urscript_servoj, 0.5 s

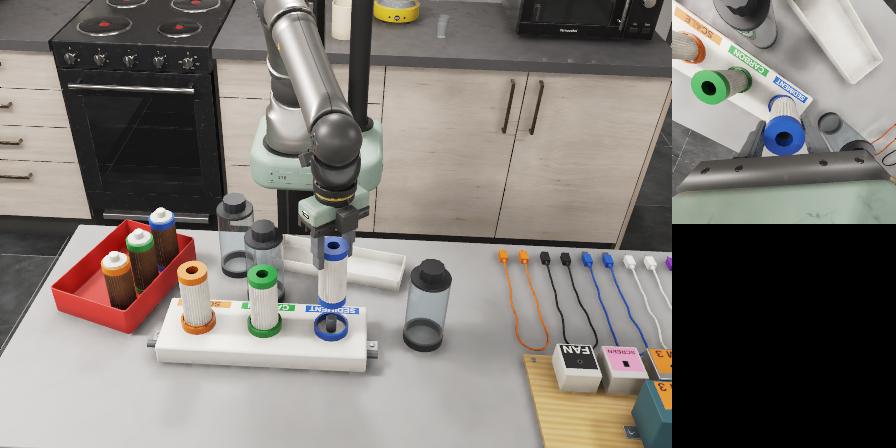R joints 3 38 24 76 -15 69 -18, 629 125 195, 0 0 -100, -64 77 0, 49. Torso joints 579. Base. Camera 1514 161 911, -81 -3 -59, -5 100 2
servoj([0.0439, 0.6679, 0.4115, 1.3302, -0.2705, 1.2032, -0.3070])
rq_move(141)
set_torso([0.579])
set_base([0.000, 0.000, 0.0000])

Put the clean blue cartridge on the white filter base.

servoj([0.0283, 0.7313, 0.3991, 1.2550, -0.2849, 1.2088, -0.3151])
rq_move(160)
